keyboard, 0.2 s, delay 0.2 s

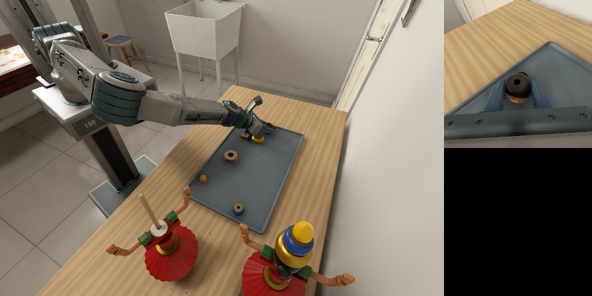R 173 562 654, 75 58 32, 40 0 -92, 39. Base. Camera 596, -2 72 70, 100 2 0

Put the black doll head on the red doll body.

> a18 r36 s33 e3 x10
